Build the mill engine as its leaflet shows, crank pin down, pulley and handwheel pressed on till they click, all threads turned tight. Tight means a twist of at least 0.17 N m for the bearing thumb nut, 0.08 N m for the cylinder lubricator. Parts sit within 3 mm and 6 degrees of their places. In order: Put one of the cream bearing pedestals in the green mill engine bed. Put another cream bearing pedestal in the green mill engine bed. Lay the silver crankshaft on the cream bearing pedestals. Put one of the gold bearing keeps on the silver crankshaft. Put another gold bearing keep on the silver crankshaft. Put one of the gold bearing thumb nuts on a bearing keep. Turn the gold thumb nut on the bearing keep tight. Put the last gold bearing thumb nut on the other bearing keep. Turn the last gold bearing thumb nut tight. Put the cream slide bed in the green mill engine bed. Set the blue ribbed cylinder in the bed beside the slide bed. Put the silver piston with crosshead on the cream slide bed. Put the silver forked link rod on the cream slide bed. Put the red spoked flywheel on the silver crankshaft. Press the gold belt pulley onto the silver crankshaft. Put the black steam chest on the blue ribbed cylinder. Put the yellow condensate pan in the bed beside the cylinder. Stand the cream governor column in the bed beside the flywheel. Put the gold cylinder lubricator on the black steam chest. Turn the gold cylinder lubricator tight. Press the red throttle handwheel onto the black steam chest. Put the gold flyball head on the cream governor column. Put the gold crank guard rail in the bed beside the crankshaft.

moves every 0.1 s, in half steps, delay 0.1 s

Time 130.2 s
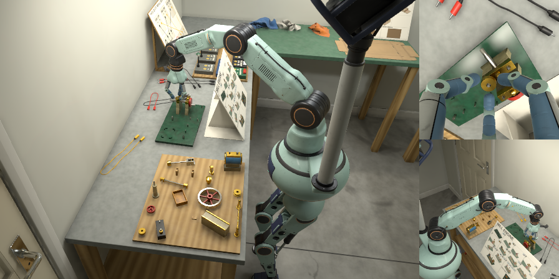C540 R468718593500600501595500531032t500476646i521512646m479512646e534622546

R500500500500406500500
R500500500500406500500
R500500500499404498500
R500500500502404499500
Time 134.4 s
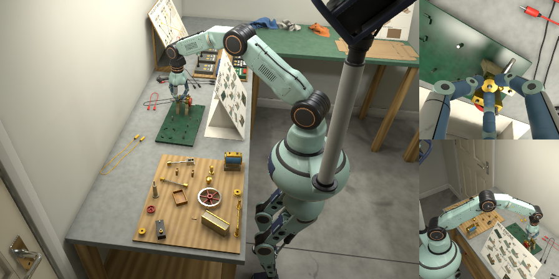C540 R469720592500600500519500598018t500483646i517507646m487507645e534623547

hold
hold
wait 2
R499500502500504500500
R499500502500512500500
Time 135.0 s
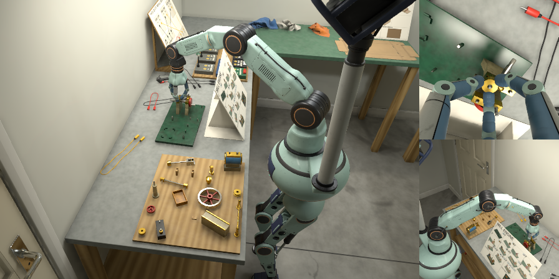C540 R469720592500600500518500598017t500483646i517508646m487507645e534622546

R499500502500518500500
R499500502500514500500t501517491i474493485m517486488
hold
hold
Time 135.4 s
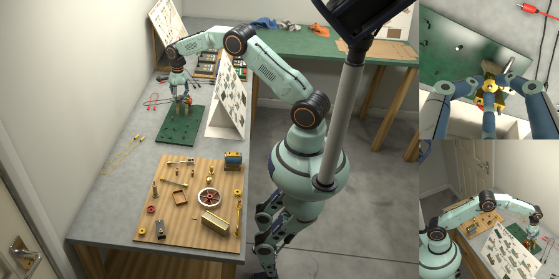C540 R469720592500600500526500597018t500483646i517508646m487507645e534623547

Rt501513494i479494490m513489492
R499498502t500505498i493498497m504496497
R499496502t500499500i501501500m499500500
R499494502t500497500i502502500m497501500
R499488502t500496500i503503500m496502500
R500484500t500495499i504503500m494504500
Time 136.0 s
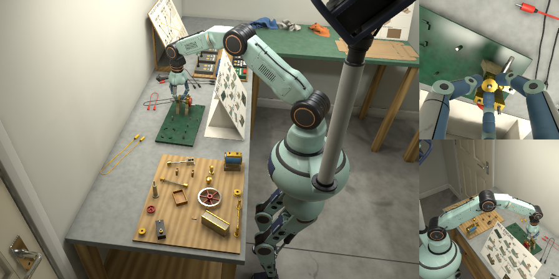C540 R469719592500600500526500597023t500480647i519509646m485508646e534622546

R502480499i502502500
R500476500t500498500m497503501
R500478500
R500482500i500501500
